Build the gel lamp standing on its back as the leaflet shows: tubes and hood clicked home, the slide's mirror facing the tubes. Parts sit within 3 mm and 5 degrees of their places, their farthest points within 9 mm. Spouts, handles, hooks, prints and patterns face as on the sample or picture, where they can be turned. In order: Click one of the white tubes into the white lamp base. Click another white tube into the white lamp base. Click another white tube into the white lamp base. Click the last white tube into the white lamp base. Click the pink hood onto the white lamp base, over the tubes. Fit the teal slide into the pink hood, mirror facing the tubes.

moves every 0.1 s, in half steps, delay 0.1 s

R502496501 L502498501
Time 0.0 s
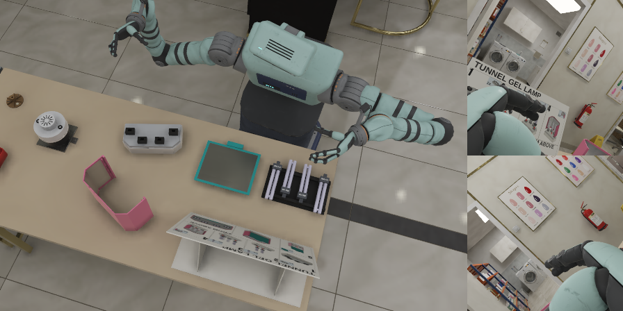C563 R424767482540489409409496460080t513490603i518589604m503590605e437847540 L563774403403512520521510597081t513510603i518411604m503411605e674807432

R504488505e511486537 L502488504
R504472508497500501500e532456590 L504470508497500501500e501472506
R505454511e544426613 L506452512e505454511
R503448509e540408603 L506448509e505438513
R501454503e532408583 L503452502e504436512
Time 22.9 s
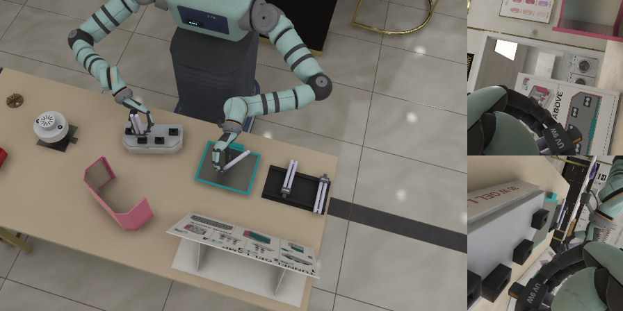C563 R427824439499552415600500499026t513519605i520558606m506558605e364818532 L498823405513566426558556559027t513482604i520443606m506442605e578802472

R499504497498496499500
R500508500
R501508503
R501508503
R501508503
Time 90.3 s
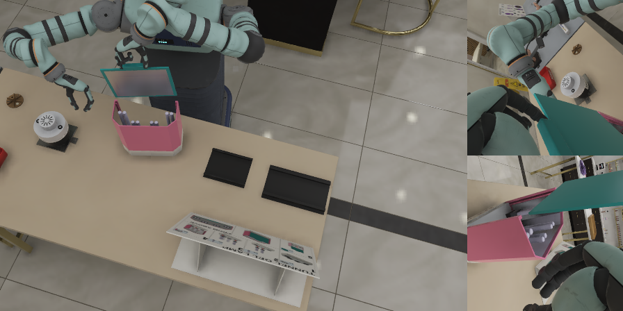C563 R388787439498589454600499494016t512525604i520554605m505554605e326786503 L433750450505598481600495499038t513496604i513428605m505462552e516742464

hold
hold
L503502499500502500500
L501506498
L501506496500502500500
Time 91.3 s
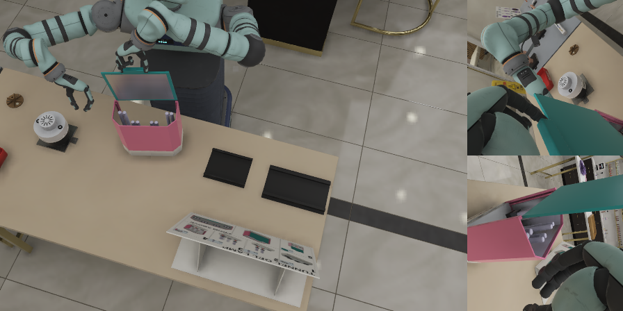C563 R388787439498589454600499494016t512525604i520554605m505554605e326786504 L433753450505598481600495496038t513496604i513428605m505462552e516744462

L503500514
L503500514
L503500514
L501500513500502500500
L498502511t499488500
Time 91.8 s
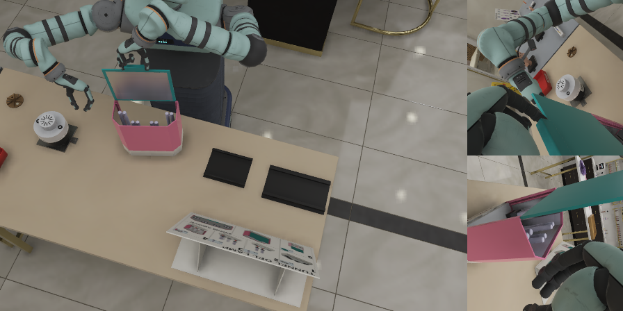C563 R388786439498589454600499494016t512525604i520554605m505554605e326786504 L433754452504598481600495495038t513496604i512428605m505462552e517744463

L495508507
L497510501
L499512494
L503512492499496497500
L505512493499494497500
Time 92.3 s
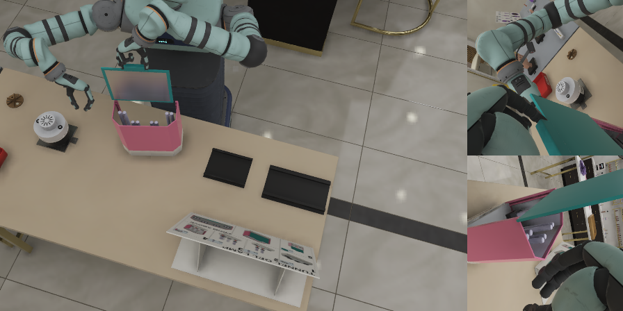C563 R388786439498589454600500494016t512525604i520554605m505554605e326786504 L432755454503598481600496494039t513497605i511429605m505462552e517745462

L508514496501496498500
L509516497500498500500
L507514497t498487500i503510501
hold
hold
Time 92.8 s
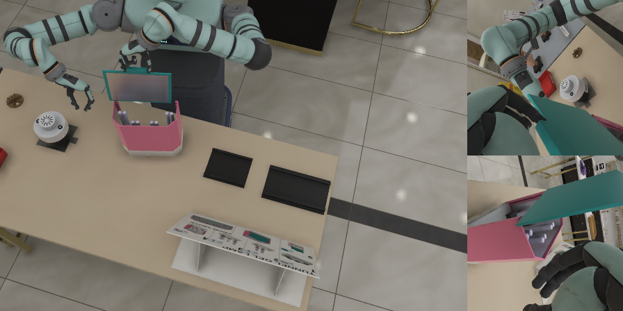C563 R388786439498589454600500494016t512525604i520554605m505554605e326786503 L434756453499598480600500498039t513497605i511428605m505462552e521747461

hold
L498498499
L501488498t497488499i504511500
L500478500
L502470504
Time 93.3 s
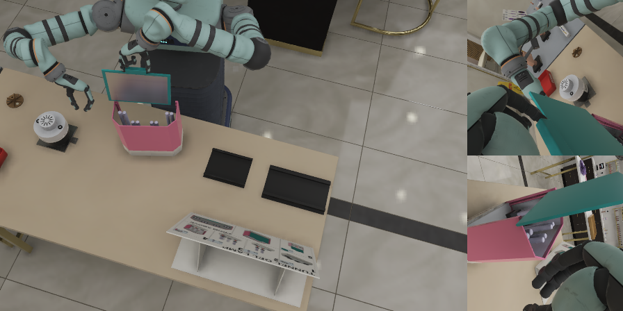C563 R388787439498589454600499494016t512525604i520554605m505554605e326786503 L433755452501598481600499498038t512495605i513427605m505462552e520746462

L504468505
L505472503t502489500
hold
L503494502
Lt503489500i500512499
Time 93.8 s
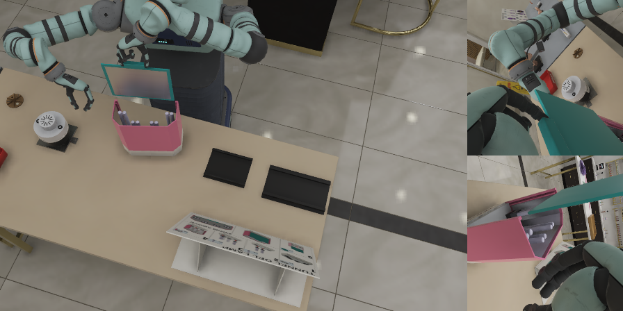C563 R388786439498589454600499494016t512525604i520554605m505554605e326786504 L433749452502598481600497498038t510495604i514427606m505462552e518743464

L503496502
hold
hold
hold
hold
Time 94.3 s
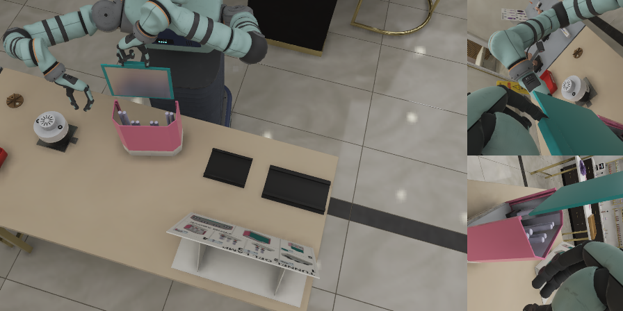C563 R388786439498589454600499494016t512525604i520554605m505554605e326786504 L434749452502598481600497498038t512496604i514428605m505462552e518743464

L502496504t501488500i499511500
L502496504
hold
hold
L501496496499500497500
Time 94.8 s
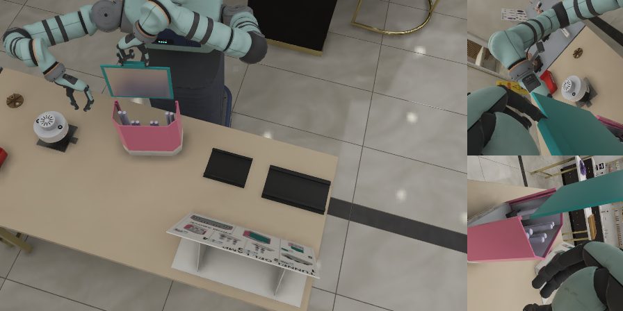C563 R388786439498589454600499494016t512525604i520554605m505554605e326786504 L433749452502598481600497498038t513495605i512427606m505462552e518743464

L500496490501500496500
L498496489499500494500
L499496487498500492500
L499496487500498493500
L500496490499498494500
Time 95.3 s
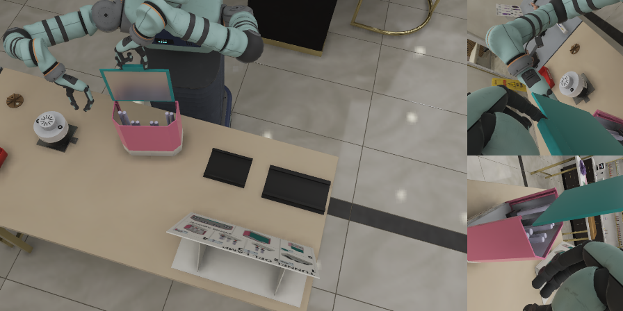C563 R388786439498589454600499494016t512525604i520554605m505554605e326786504 L433749449507598481600492498038t513495605i512427606m505462552e514742464

L501496496
hold
hold
hold
L504500505500502500500
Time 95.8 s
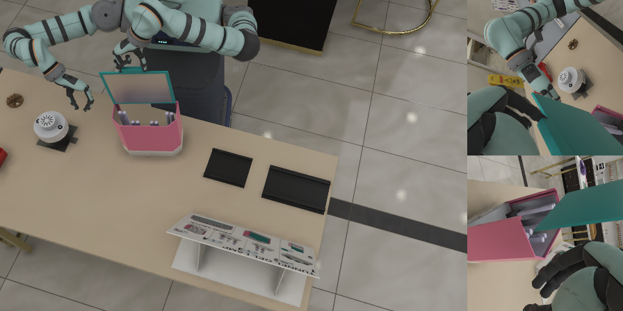C563 R388786439498589454600499494016t512525604i520554605m505554605e326786503 L432749447510598480599490498038t513495605i512427606m505462552e512741465

L503506507
L504508508500502500500
L504506508
L504508508
L503510509501502498500
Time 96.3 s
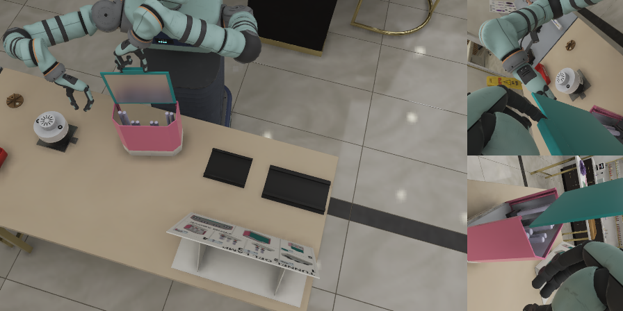C563 R388786439498589454600499494016t512525604i520554605m505554605e326786503 L433751449510598480599489497038t513495605i512427606m505462552e513742464

L502506511
L501500513
L503498514
L504498515499502502500
L504498515
